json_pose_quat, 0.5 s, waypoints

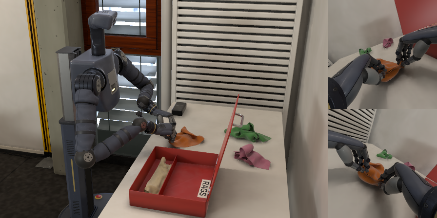R 421 -37 855, 22 43 -87, 85 36 39, 0, tips 16 43 123, 22 57 126, 4 54 124, -13 49 122, -28 51 109. L 406 43 856, 35 -38 -86, -93 1 -38, 0, tips 15 -49 121, 23 -58 126, 3 -57 126, -12 -50 122, -28 -52 109. Base. Camera 701 -1811 1747, -16 91 -38, 98 17 0
{"right": {"position": [0.421, -0.037, 0.855], "rotation": [0.022, -0.508, -0.824, -0.249], "gripper": 0.000, "thumb": [0.016, 0.043, 0.123], "index": [0.022, 0.057, 0.126], "middle": [0.004, 0.054, 0.124], "ring": [-0.013, 0.049, 0.122], "little": [-0.028, 0.051, 0.109]}, "left": {"position": [0.406, 0.043, 0.856], "rotation": [0.000, 0.650, -0.712, 0.266], "gripper": 0.000, "thumb": [0.015, -0.049, 0.121], "index": [0.023, -0.058, 0.126], "middle": [0.003, -0.057, 0.126], "ring": [-0.012, -0.050, 0.122], "little": [-0.028, -0.052, 0.109]}, "base": [0.000, 0.000, 0.000]}

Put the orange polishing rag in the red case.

{"right": {"position": [0.421, -0.038, 0.855], "rotation": [0.023, -0.508, -0.824, -0.249], "thumb": [0.017, 0.058, 0.117], "index": [0.020, 0.044, 0.121], "middle": [0.004, 0.050, 0.122]}, "left": {"position": [0.407, 0.044, 0.855], "rotation": [-0.003, 0.649, -0.713, 0.264], "thumb": [0.017, -0.054, 0.118], "index": [0.021, -0.048, 0.122], "middle": [0.004, -0.052, 0.123], "ring": [-0.012, -0.052, 0.122], "little": [-0.028, -0.054, 0.110]}}
